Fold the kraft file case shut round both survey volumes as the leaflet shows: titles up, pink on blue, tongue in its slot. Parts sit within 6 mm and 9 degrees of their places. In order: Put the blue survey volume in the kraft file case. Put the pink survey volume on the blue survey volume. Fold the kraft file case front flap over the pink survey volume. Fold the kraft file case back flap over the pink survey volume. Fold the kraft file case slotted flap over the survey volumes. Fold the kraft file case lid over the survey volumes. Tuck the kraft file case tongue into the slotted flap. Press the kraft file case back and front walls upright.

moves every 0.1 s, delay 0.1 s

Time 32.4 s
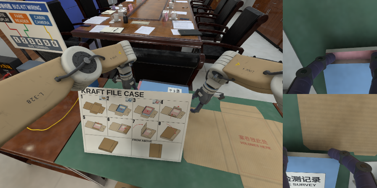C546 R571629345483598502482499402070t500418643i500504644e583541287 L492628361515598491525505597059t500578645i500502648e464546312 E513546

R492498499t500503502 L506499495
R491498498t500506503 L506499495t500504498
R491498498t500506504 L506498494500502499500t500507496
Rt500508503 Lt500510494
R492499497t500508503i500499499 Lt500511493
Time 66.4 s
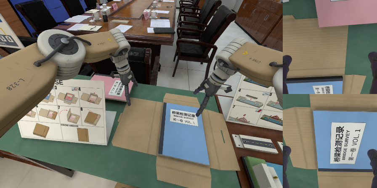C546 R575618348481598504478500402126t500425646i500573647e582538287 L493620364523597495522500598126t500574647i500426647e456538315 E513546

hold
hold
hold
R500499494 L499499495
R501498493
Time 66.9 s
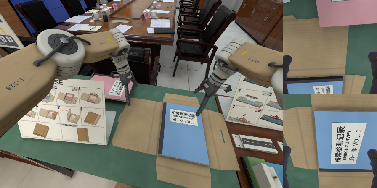C546 R575619348482598504478500402126t500425646i500573647e581539287 L492620364522597495522500598126t500574647i500426647e456538315 E513546

hold
hold
hold
R499499496
B500505500
B500515500
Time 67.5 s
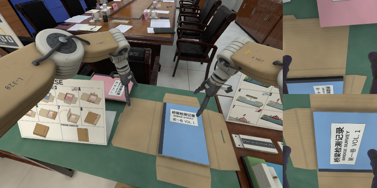C546 R575618348481598504478500402126t500425646i500573647e583538287 L492620364522597495522500598126t500574647i500426647e455537315 E513546

B500526500
B500537500
B499546501
B499554501
B499562501
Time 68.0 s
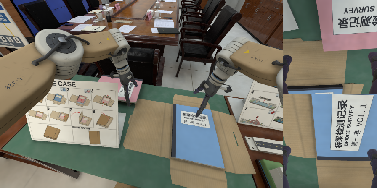C546 R574619348481598504478500402126t500425646i500573647e585538287 L492620364522597495522500598126t500574647i500426647e457537315 E513546

B500568501
B500570501
B499572501
B499572501
B499567501
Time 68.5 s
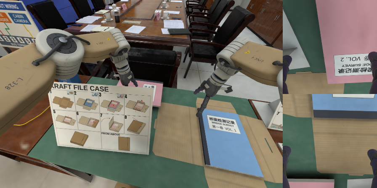C546 R575619348482598504478500402126t500425646i500573647e586538286 L492620364522597495522500598126t500574647i500426647e459537314 E513546

B499564501
B499559501
B500549501
B500540501
B500530500
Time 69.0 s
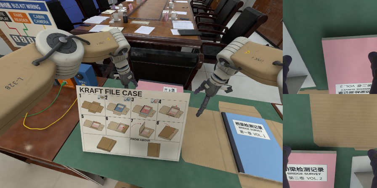C546 R575618348482598504478500402126t500425646i500573647e586538287 L493620364523597495522500598126t500574647i500426647e458537315 E513546

B500518500
hold
hold
hold
hold
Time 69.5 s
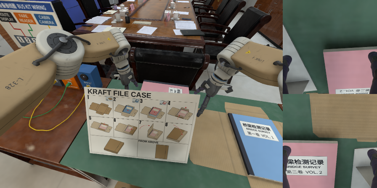C546 R575619348481598504478500402126t500425646i500573647e583538287 L493620364522597495522500598126t500574647i500426647e455537315 E513546

hold
hold
hold
R500500496
R500506496 L500505496
R500513495500499499500 L501512496500499501500
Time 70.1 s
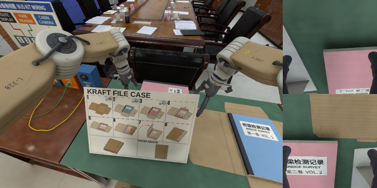C546 R575619348482598504478500402126t500425646i500573647e583538287 L492620364522597495522500598126t500574647i500426647e455537315 E513546

R500520495500498499500 L501520496500498502500
R500523496500498499500 L502522496
R499521496 L503518496501499501500
R497515497 L502512496
R497509497 L502508496
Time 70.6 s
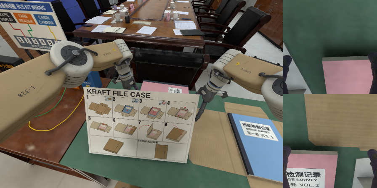C546 R575629347483598503480500402126t500425646i500573647e580545287 L494629363521598495520500598126t500574647i500426647e459544314 E513546

R497504497 L501504496
R498501496 L500501496
hold
hold
hold
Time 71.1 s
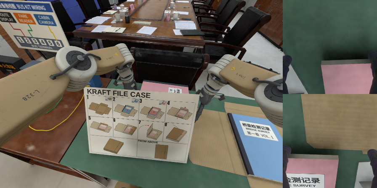C546 R574632347483598503480500402126t500425646i500573647e579547287 L495632363520598496520500598126t500574647i500426647e460547313 E513546

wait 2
R499498497 L498498497
hold
R498498496 L498498497
L498498496
hold
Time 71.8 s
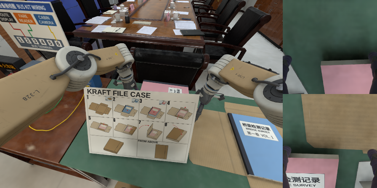C546 R574632347483598503480500402126t500425646i500573647e579548287 L494632364520598496520500598126t500574647i500426647e460547313 E513546

hold
R498498497 L501498496
R496498497 L503498496
R494498497 L504498495
R494498497 L504498495
